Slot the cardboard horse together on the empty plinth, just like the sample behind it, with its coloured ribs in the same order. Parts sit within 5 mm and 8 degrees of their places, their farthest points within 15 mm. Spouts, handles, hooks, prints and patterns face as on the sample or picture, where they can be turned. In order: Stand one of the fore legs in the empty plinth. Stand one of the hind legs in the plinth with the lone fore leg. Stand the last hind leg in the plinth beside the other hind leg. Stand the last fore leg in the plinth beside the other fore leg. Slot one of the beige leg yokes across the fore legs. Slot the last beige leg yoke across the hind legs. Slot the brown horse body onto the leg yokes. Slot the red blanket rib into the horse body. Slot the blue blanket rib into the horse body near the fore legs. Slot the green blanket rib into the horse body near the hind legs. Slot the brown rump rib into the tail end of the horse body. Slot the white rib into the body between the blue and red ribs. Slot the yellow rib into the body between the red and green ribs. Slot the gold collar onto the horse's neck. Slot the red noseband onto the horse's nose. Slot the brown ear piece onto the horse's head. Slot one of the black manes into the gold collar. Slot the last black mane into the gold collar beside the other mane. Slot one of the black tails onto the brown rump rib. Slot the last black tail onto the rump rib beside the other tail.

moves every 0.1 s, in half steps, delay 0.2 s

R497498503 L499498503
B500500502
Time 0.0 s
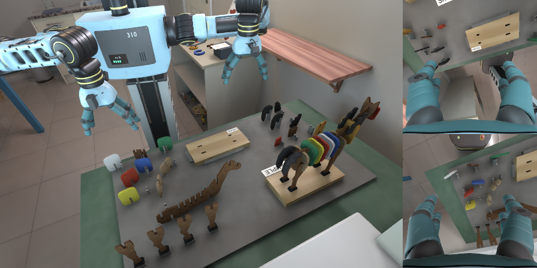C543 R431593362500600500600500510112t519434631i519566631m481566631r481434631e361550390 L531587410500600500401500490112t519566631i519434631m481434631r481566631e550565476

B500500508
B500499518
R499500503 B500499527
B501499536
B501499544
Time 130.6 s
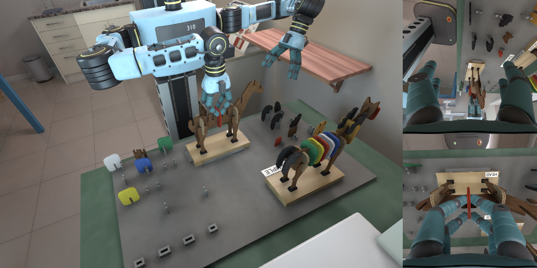C543 R508606392503600500592498538002t518489630i519507631m481508631r481490630e431558379 L570598439464591478553500415112t519566631i519434631m481434631r481566631e588564526

Rt501493501r500493500
Rt501498501i500506500r500496501
hold
hold
hold
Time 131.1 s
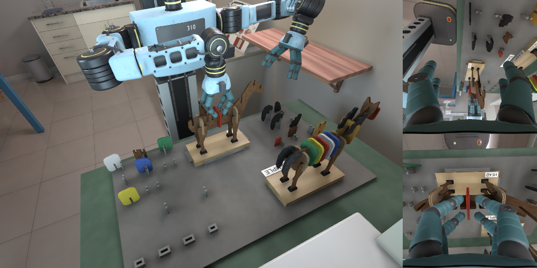C543 R508607392503600500592498538018t519483631i519517631m481517631r481482631e431558379 L570598439464591478553500415112t519566631i519434631m481434631r481566631e588565526

hold
R496482501t500499500i500501500m500501500
R494464500500498500500
R481440494500490500500
R465428489500480500500
R442436479501468502500
R426456474499460503500
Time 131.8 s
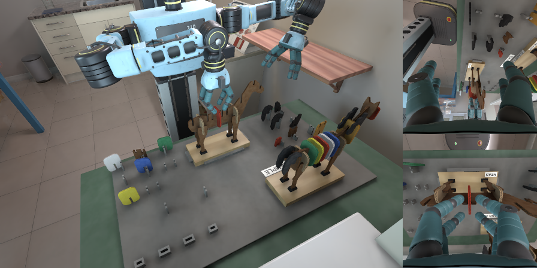C543 R507602392503600500591498541019t519482631i519518631m481518631r481482631e431557379 L570598439464591478553500415112t519566631i519434631m481434631r481566631e588565526

R416480469499454503500
R411500467499450503500
R411514467500448500500e412516502
R409522467501448502500
R409526467501448502500
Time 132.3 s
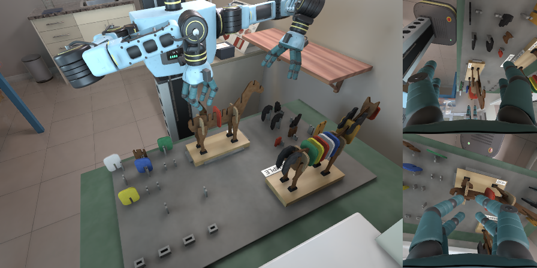C543 R493595386502600500576498564019t519482631i519518631m481518631r481482631e419556378 L570598439464591478553500415112t519566631i519434631m481434631r481566631e588565526

R409528467499448503500
R411528467499448503500
R411528467498448501500
R409528467500448500500
R409528467500448500500
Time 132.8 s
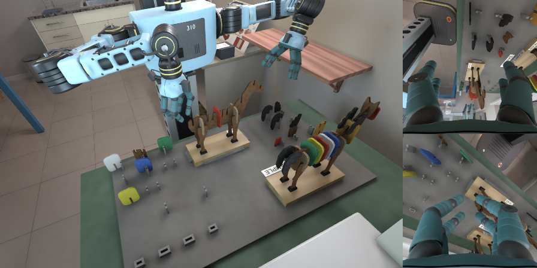C543 R476600379501600501549499587019t519482631i519518631m481518631r481482631e401560380 L570598439464591478553500415112t519566631i519434631m481434631r481566631e588564526

R409530469499448503500
R411530469499450503500
R411536469499450503500
R411542467498450501500
R411556469498448501500
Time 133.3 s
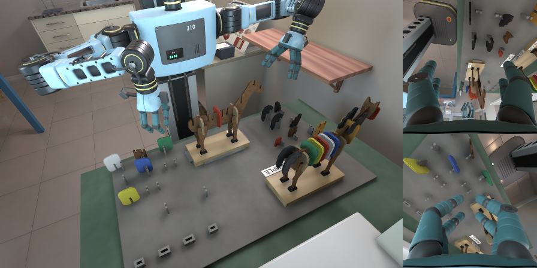C543 R458606372501600501517499599019t519482631i519518631m481518631r481482631e385564386 L570598439464591478553500415112t519566631i519434631m481434631r481566631e588564526

R414570470498450501500
R428586475498458501500
R446594482498468501500
R467586490
R482566496e494504506
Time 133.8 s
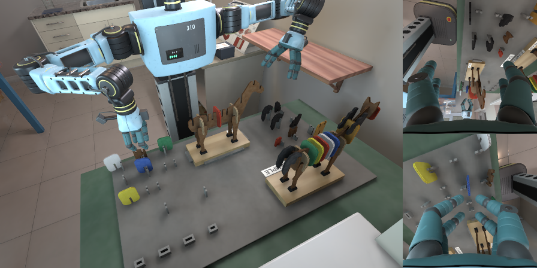C543 R443619366501600501485500599019t519482631i519518631m481518631r481482631e373567396 L570598439464591478553500415112t519566631i519434631m481434631r481566631e588564526

R491542499e499502503
hold
R498506501500500500500
hold
hold
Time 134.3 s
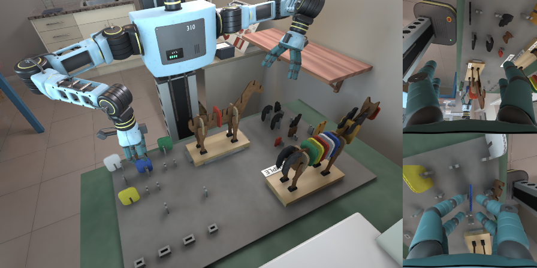C543 R440630365501600500479500598019t519482631i519518631m481518631r481482631e370569398 L570598439464591478553500415112t519566631i519434631m481434631r481566631e588565526

hold
hold
hold
R501500504
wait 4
R500508500
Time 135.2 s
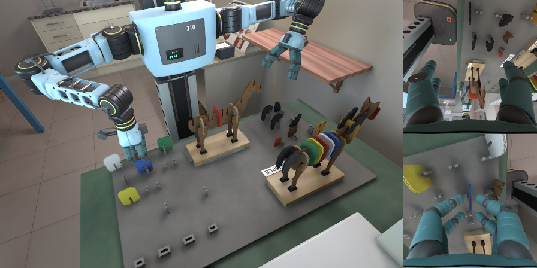C543 R440630365500600500479500598019t519482631i519518631m481518631r481482631e371569398 L570598439464591478553500415112t519566631i519434631m481434631r481566631e588565526

R499516503
R499526503
R499530503498500501500
R499528503
R498522501
hold
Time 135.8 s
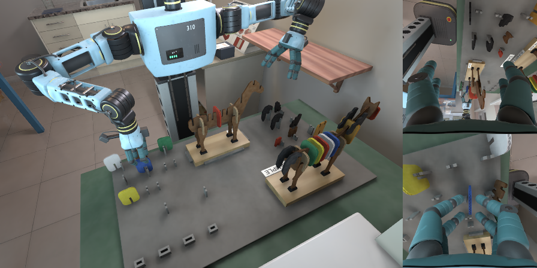C543 R440634365500600500479500598019t519482631i519518631m481518631r481482631e371570398 L570598439464591478553500415112t519566631i519434631m481434631r481566631e588565526

hold
hold
Rt500505500i500495500m500495500r500506500
hold
R501498502t500505500i500495500r500506500
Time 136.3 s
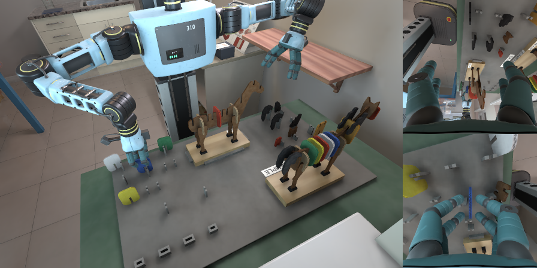C543 R440636365500600500479500598019t519482631i519518631m481518631r481482631e371570397 L570598439464591478553500415112t519566631i519434631m481434631r481566631e588565526

Rt500505500i500495500m500495500r500506500
Rt500505500i500495500m500495500r500506500
Rt500505500i500495500r500506500
Rt500505500i500495500m500495500r500506500
Rt500506497i500491496m500491496r500510495
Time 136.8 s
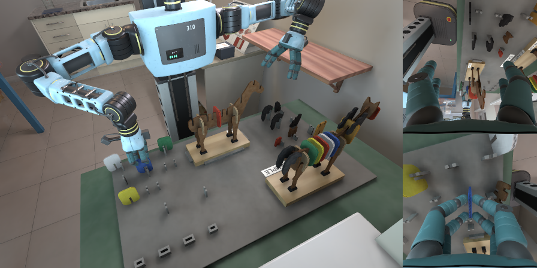C543 R440636365500600500479500598004t519490631i519511631m481511631r481491632e371570397 L570598439464591478553500415112t519566631i519434631m481434631r481566631e588565526

Rt500517490i500473484m500473484r500527483
Rt500527481i500460467m500460468r500540466
Rt500529479i500458462m500458463r500542461
Ri500458463r500541462
hold
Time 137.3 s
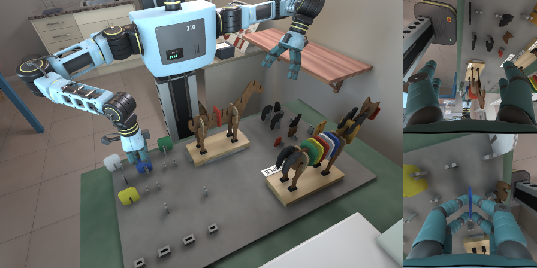C543 R440636365500600500479500598000t519493630i519508631m481509631r481494631e371570397 L570598439464591478553500415112t519566631i519434631m481434631r481566631e588565526

hold
hold
hold
R498500501
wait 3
R499482503
R499464503
R499436503
R499416503
R503398503
R508390506500504500500
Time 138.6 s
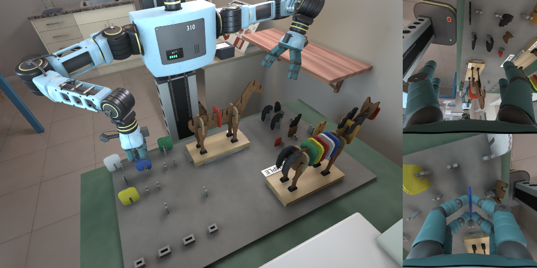C543 R440632365500600500479500598000t519494630i519508631m481509630r481494631e371569398 L570598439464591478553500415112t519566631i519434631m481434631r481566631e588565526

R520386508502510499500t500527481
R532386514502518499500
R551392521502526499500e544470462
R568400528500536500500e558468453
R583414533501542502500e569468447
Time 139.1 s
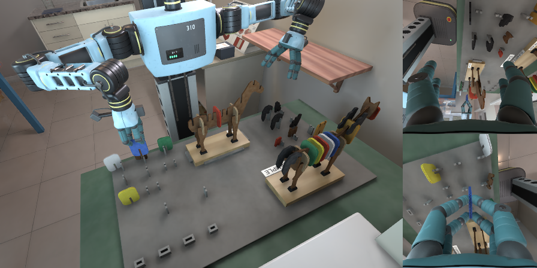C543 R442611366501600500483500599000t519494630i519508631m481509630r481494631e372565396 L570598439464591478553500415112t519566631i519434631m481434631r481566631e588565526

R591428537502548499500e580468448
R595442538502550499500
R596452540502552499500
R596458542502552499500
R598460541501552497500
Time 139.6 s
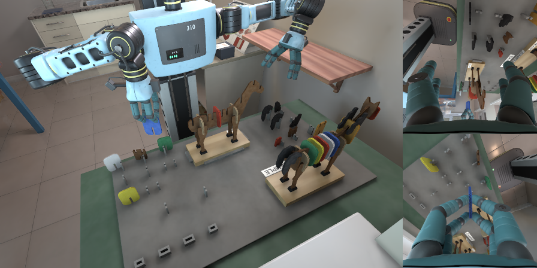C543 R458594372500600500511500599000t519494630i519508631m481509630r481494631e385559387 L570598439464591478553500415112t519566631i519434631m481434631r481566631e588564526

R598462541501552497500
R598462541499552498500e591456482
R596462542499552498500e590440493
R596462540499552498500e590440499
R596462540499552498500e594448504
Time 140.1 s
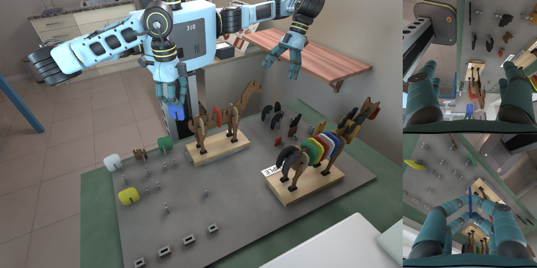C543 R477587380500600501544499590000t519494630i519508631m481509630r481494631e404554380 L570598439464591478553500415112t519566631i519434631m481434631r481566631e588564526

R596464540499552498500e596458508
R596466540501552496500e595464512
R596472540499552496500e594468517
R596486540499552496500e591476520
R593504538499550498500e590484523
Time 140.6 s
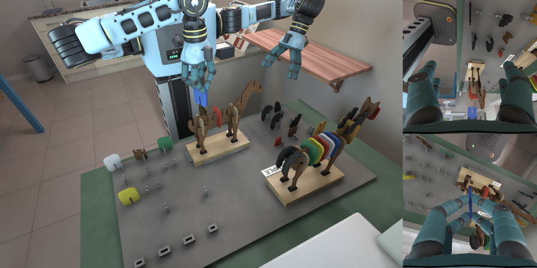C543 R496579387500600500572500569000t519494630i519508631m481509630r481494631e422543381 L570598439464591478553500415112t519566631i519434631m481434631r481566631e588565526

R578534533499544498500
R561556524499534498500
R535566516
R515560508501510496500
R503540503t500526482i500458462m500458463
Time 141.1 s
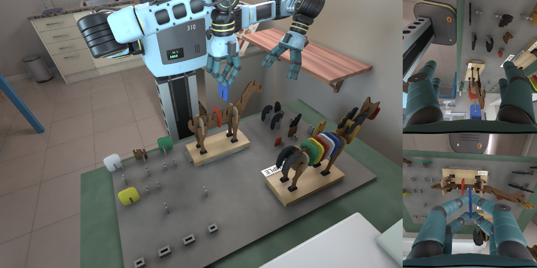C543 R514581394501600499590500543000t519494630i519508631m481509630r481494631e438541385 L570598439464591478553500415112t519566631i519434631m481434631r481566631e588564526

hold
hold
R496500501500500500500
hold
R496498501
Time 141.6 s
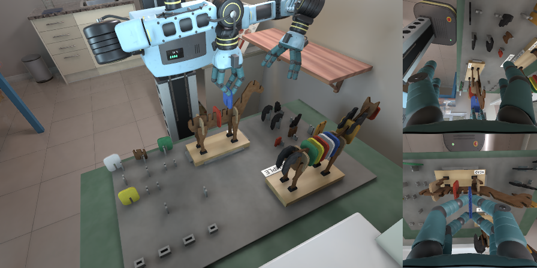C543 R516589395502600500592498539000t519493630i519508630m481509630r481494631e440544384 L570598439464591478553500415112t519566631i519434631m481434631r481566631e588564526

hold
hold
R496500501
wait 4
R494502502
R492506501500502500500
R490510501
R492514501
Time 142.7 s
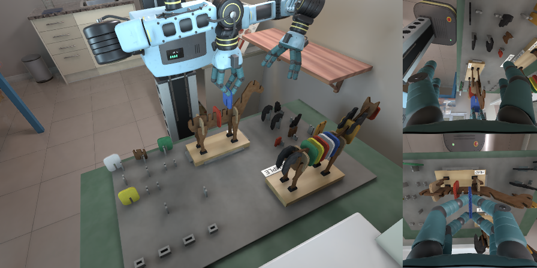C543 R516590395502600500592498539000t519493630i519508630m481509630r481494631e440544384 L570598439464591478553500415112t519566631i519434631m481434631r481566631e588564526

R494514502
R496514501
R499514503
R498514501
R498516501
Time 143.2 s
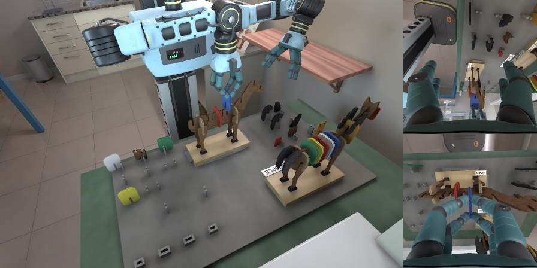C543 R515592395502600500593498538000t519493630i519508630m481509630r481494631e439545383 L570598439464591478553500415112t519566631i519434631m481434631r481566631e588564526

R496516501
R496518501
R496518501
R498518501
R498518501
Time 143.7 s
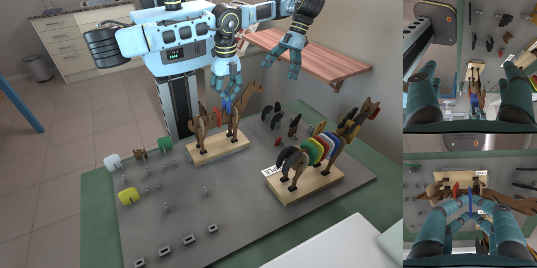C543 R515595395502600499593498538000t519493630i519508630m481509630r481494631e439547383 L570598439464591478553500415112t519566631i519434631m481434631r481566631e588564526

R498518501e500502500
R496520501t500526483m500458462
R496518501
R496518501
R498518501
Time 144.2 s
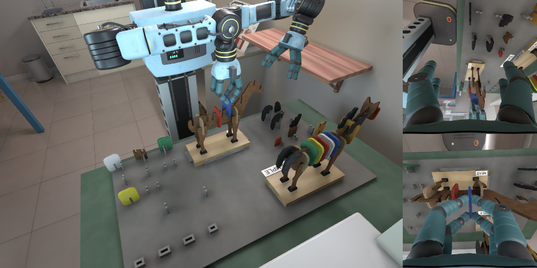C543 R515598395502600499593498538000t519493630i519508630m481509630r481494631e439547383 L570598439464591478553500415112t519566631i519434631m481434631r481566631e588565526

R498518501
R499518503
R499518503
R498500501
R497494499
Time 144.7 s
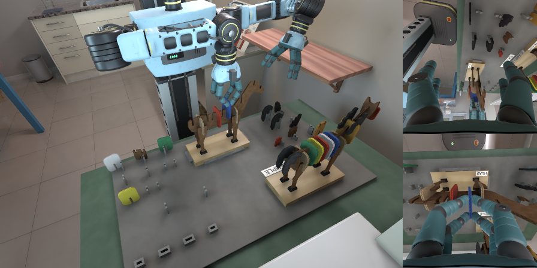C543 R515600395502600499593498538000t519493630i519508630m481509630r481494631e439548382 L570598439464591478553500415112t519566631i519434631m481434631r481566631e588565526

hold
hold
hold
hold
hold
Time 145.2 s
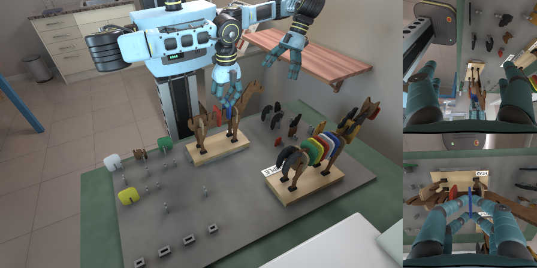C543 R515600395502600500593498538000t519493630i519508630m481509630r481494631e439549382 L570598439464591478553500415112t519566631i519434631m481434631r481566631e588565526

R496498501
R496502501
R496506501
R496510501
R496514501
R496516501
R496518501
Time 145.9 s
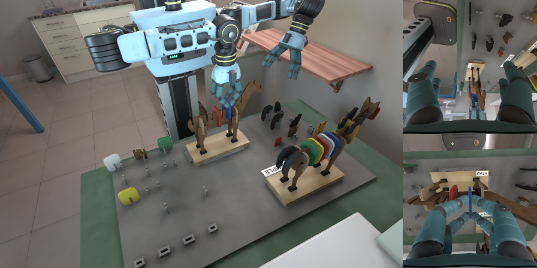C543 R515601395502600499592498538000t519493630i519508630m481509630r481494631e439549382 L570598439464591478553500415112t519566631i519434631m481434631r481566631e588565526

R497518503
R497518503500502500500t500525484i500458461r500541462
R496518501
R498518501
R498518501
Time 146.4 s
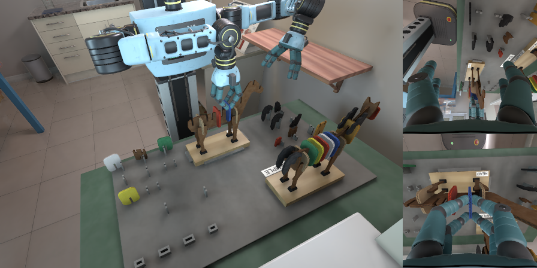C543 R515603395502600499593498538000t519493630i519508630m481509630r481494631e438550382 L570598439464591478553500415112t519566631i519434631m481434631r481566631e588565526

R498518501
R496518501
R496516501
R496512501
hold
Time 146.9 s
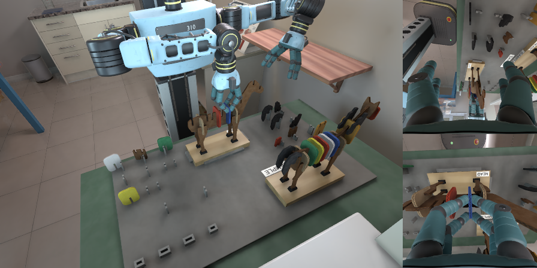C543 R515606395502600499593498537000t519493630i519508630m481509630r481494631e439551382 L570598439464591478553500415112t519566631i519434631m481434631r481566631e588565526

R496506501
R498504501
R498500501
R498498501
R496498501
R496498501
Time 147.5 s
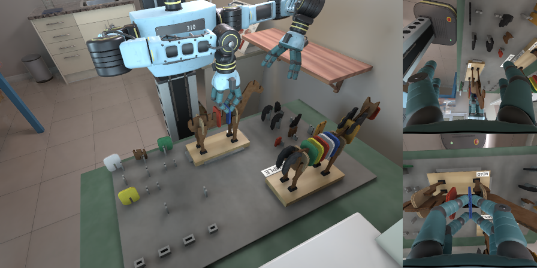C543 R515606395502600499593498537000t519493630i519508630m481509630r481494631e439552382 L570598439464591478553500415112t519566631i519434631m481434631r481566631e588565526

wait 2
Rt500514493i500475484m500475484r500525484
Rt500500499i500499500m500499500r500500499
Rt500498500i500502500m500502500r500498500
Rt500496500i500504500m500504500r500496500
Rt500496500i500504500m500504500r500497500
hold
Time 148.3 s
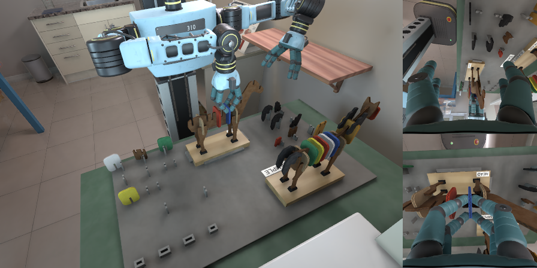C543 R515606395502600499593498537002t519491630i519510631m481510631r481492631e439552382 L570598439464591478553500415112t519566631i519434631m481434631r481566631e588565526

Ri500502500m500501500r500495500
Rt500498501i500502500m500501500
hold
Rt500498501
hold
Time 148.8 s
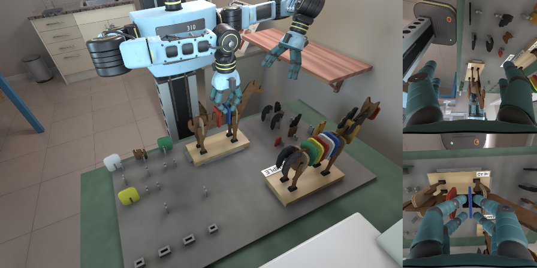C543 R515606395502600499593498537010t519487630i519513631m481514631r481487631e439552382 L570598439464591478553500415112t519566631i519434631m481434631r481566631e588565526

hold
R496484501
R494466500500498500500
R483444499500490500500
R470430499500480500500e477468501
R453436497500468500500
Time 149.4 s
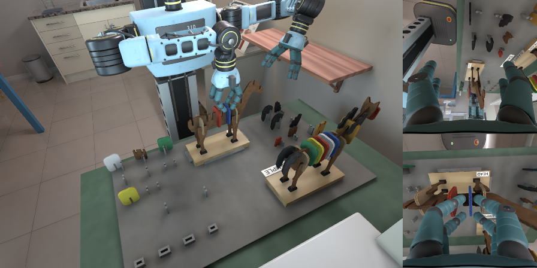C543 R515604395502600500593498538013t519485631i519515631m481514631r481485631e438551382 L570598439464591478553500415112t519566631i519434631m481434631r481566631e588565526

R440452497500460500500t500497500i500503500m500504500r500497500
R431474496501454502500
R427490495501450502500i500503500m500503500r500497500
R427502495501450502500
R427510497501450502500
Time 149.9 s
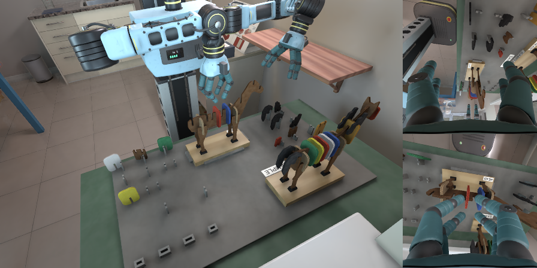C543 R505594395502600500582498558018t519483631i519517631m481517631r481483631e431547381 L570598439464591478553500415112t519566631i519434631m481434631r481566631e588564526

R427516497499450503500
R427518497499448503500
R427520495500448500500e433516501
R425522496501450502500
R425522496501450502500
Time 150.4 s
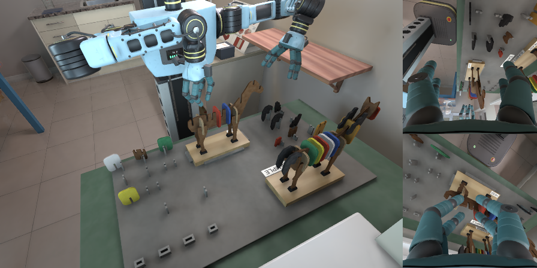C543 R492596393501600500557499582019t519482631i519518631m481518631r481482631e418550379 L570598439464591478553500415112t519566631i519434631m481434631r481566631e588564526

R425522498501450502500
R427522497500450500500
R427524497500450500500
R427526495500450500500
R427532495499450503500
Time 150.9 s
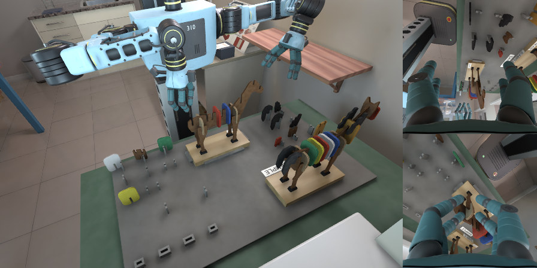C543 R478601392501600501526499596019t519482631i519518631m481518631r481482631e403554380 L570598439464591478553500415112t519566631i519434631m481434631r481566631e588565526

R429540496499450503500
R429550496499450503500
R432568498501452502500
R434584497500454500500
R447596499500464500500
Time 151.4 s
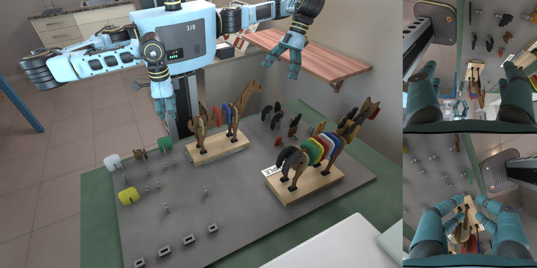C543 R464608391501600500493500600019t519482631i519518631m481518631r481482631e389560385 L570598439464591478553500415112t519566631i519434631m481434631r481566631e588565526

R460600499498474501500e466532524
R477588501498484501500e481522513
R488568502
R494542502
hold
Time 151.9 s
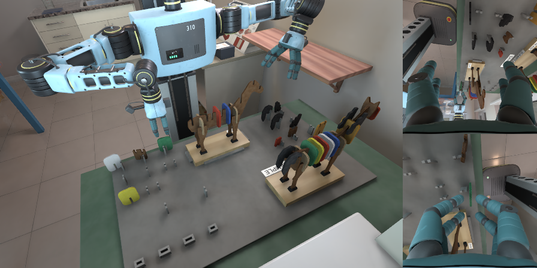C543 R456626390500600501472500596019t519482631i519518631m481518631r481482631e379566390 L570598439464591478553500415112t519566631i519434631m481434631r481566631e588565526

hold
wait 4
R501500502
hold
hold
hold
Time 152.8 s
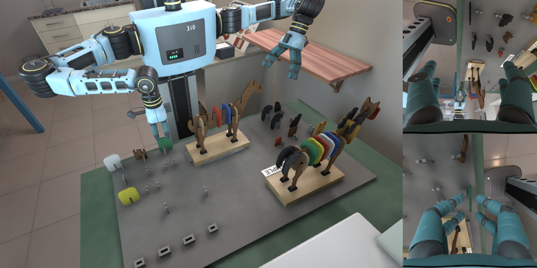C543 R455630390500600500471500596019t519482631i519518631m481518631r481482631e379568390 L570598439464591478553500415112t519566631i519434631m481434631r481566631e588565526

R501514502
R501526502
R499534503
R499532503
R499522503
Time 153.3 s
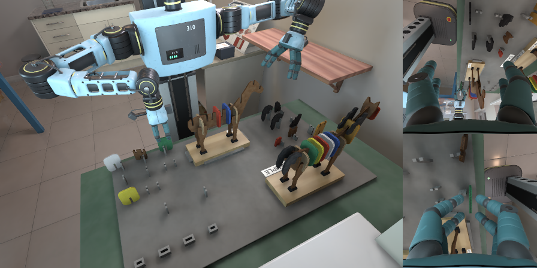C543 R456632391500600500471500596019t519482631i519518631m481518631r481482631e380568390 L570598439464591478553500415112t519566631i519434631m481434631r481566631e588565526

hold
hold
Rt500505500i500495500m500495500r500505500
hold
Rt500505500r500505500
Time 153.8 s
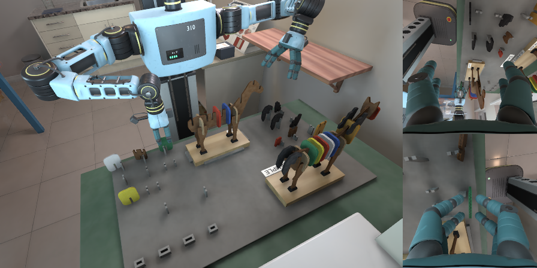C543 R456636391500600500471500596019t519482631i519518631m481518631r481482631e380570390 L570598439464591478553500415112t519566631i519434631m481434631r481566631e588565526

Rt500505500i500495500m500495500r500505500
Rt500505500i500495500m500495500r500505500
Rt500505500r500505500
Rt500505500i500495500m500495500r500505500
Rt500501500i500499500m500499500r500501500
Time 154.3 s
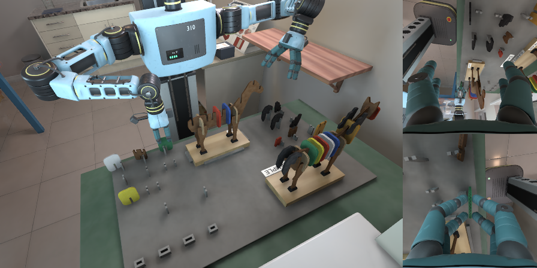C543 R456636391500600500471500596004t519490631i519511631m481511631r481489631e380570390 L570598439464591478553500415112t519566631i519434631m481434631r481566631e588565526

Rt500512493i500481490m500482490r500518490
R498500501t500523485i500465475m500466476r500534476
Rt500530477i500457461m500458462r500542462
Rt500529479i500458463m500459464r500541464
Rt500528480
hold
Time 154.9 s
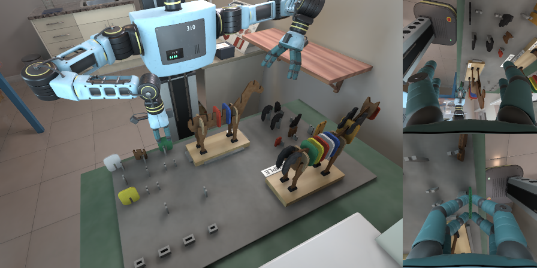C543 R456636391500600500471500596000t519494630i519508630m481508630r481493630e380570390 L570598439464591478553500415112t519566631i519434631m481434631r481566631e588565526

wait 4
R498482501
R498462501
R498434501
R501412502
R503396501500504500500
R509388501500508500500
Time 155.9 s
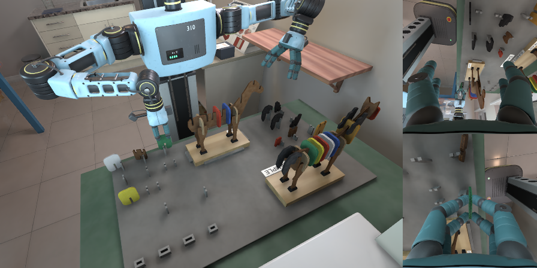C543 R456631391500600500471500596000t519494630i519508630m481508630r481493630e379568390 L570598439464591478553500415112t519566631i519434631m481434631r481566631e588565526

R519384500500518500500
R530386501501530502500e539452477
R540396499501540502500
R548408499502546499500
R552422497502550499500
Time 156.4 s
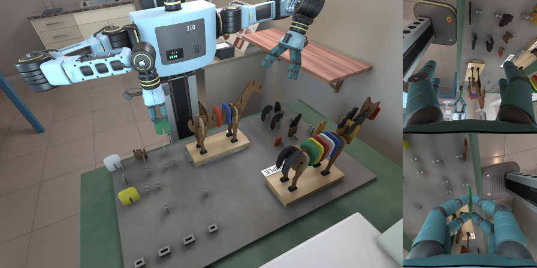C543 R458610390501600500479500598000t519494630i519508630m481508630r481493630e382562389 L570598439464591478553500415112t519566631i519434631m481434631r481566631e588565526

R552434497502552499500
R552446497500552500500
R552454497500552500500
R554460499499552498500
R554464499499552498500
